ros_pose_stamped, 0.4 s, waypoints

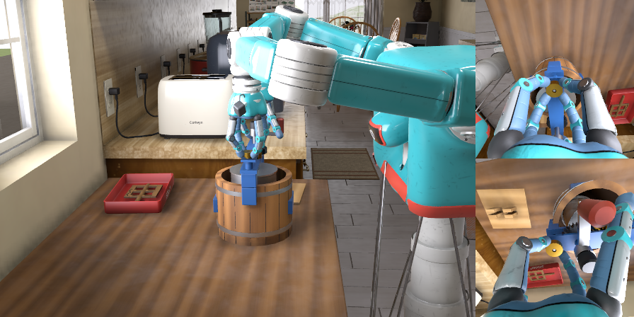R 417 -113 220, 0 0 -100, 85 53 0, 23, tips 0 -18 124, 96 0 109, 0 18 123, -96 0 109. L 437 53 220, 0 0 -100, 82 58 0, 23, tips 0 18 124, 19 0 124, 0 -19 123, -18 0 123. Base. Camera 428 1207 534, 3 -96 -28, -100 -2 -3
right_pose: {position: {x: 0.4167, y: -0.1129, z: 0.2196}, orientation: {x: -0.484, y: -0.875, z: 0.001, w: 0.000}}
right_gripper: {position: 0.0225}
right_thumb: {thumb_x: 0.0000, thumb_y: -0.0175, thumb_z: 0.1236}
right_index: {index_x: 0.0956, index_y: 0.0000, index_z: 0.1092}
right_middle: {middle_x: 0.0000, middle_y: 0.0184, middle_z: 0.1234}
right_ring: {ring_x: -0.0961, ring_y: 0.0000, ring_z: 0.1087}
left_pose: {position: {x: 0.4372, y: 0.0530, z: 0.2203}, orientation: {x: -0.459, y: -0.889, z: -0.001, w: 0.001}}
left_gripper: {position: 0.0235}
left_thumb: {thumb_x: 0.0000, thumb_y: 0.0183, thumb_z: 0.1236}
left_index: {index_x: 0.0191, index_y: 0.0000, index_z: 0.1237}
left_middle: {middle_x: 0.0000, middle_y: -0.0186, middle_z: 0.1233}
left_ring: {ring_x: -0.0180, ring_y: 0.0000, ring_z: 0.1234}
base: {forward: 0.0000, left: 0.0000, turn_left: 0.000}

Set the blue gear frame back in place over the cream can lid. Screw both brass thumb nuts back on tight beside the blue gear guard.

right_pose: {position: {x: 0.4167, y: -0.1130, z: 0.2198}, orientation: {x: -0.675, y: -0.738, z: 0.002, w: 0.000}}
right_gripper: {position: 0.0044}
right_thumb: {thumb_x: 0.0000, thumb_y: -0.0053, thumb_z: 0.1171}
right_index: {index_x: 0.0886, index_y: 0.0000, index_z: 0.1146}
right_middle: {middle_x: 0.0000, middle_y: 0.0013, middle_z: 0.1142}
right_ring: {ring_x: -0.0889, ring_y: 0.0000, ring_z: 0.1144}
left_pose: {position: {x: 0.4372, y: 0.0522, z: 0.2197}, orientation: {x: -0.651, y: -0.759, z: -0.001, w: 0.002}}
left_gripper: {position: 0.0052}
left_thumb: {thumb_x: 0.0000, thumb_y: 0.0083, thumb_z: 0.1179}
left_index: {index_x: 0.0041, index_y: 0.0000, index_z: 0.1155}
left_middle: {middle_x: 0.0000, middle_y: -0.0023, middle_z: 0.1154}
left_ring: {ring_x: -0.0037, ring_y: 0.0000, ring_z: 0.1161}
base: {forward: 0.0002, left: 0.0000, turn_left: -0.001}
